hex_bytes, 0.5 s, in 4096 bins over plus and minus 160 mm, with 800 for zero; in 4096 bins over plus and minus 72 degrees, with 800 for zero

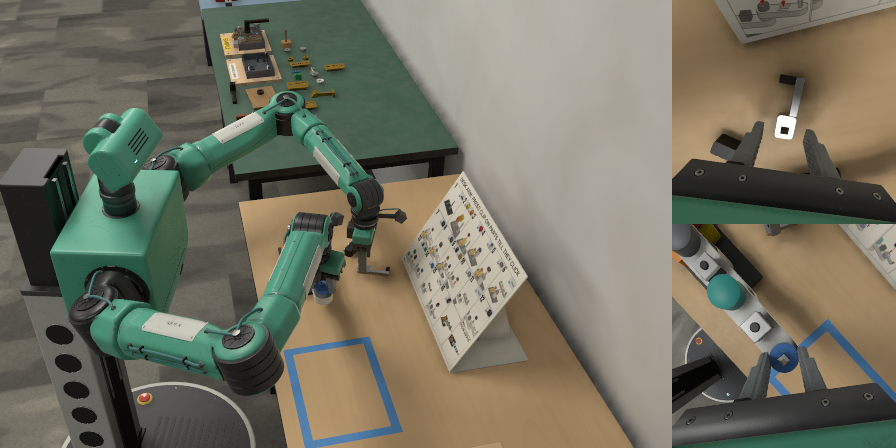R -40 1157 1321, 9 96 27, 94 1 -35, 35. L 65 1289 1571, 0 100 0, -20 0 -98, 50. Base. Camera 1325, 0 60 80, 100 1 0

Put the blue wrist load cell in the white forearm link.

7D380688A800800800FFF8008008008008008008AD800800800
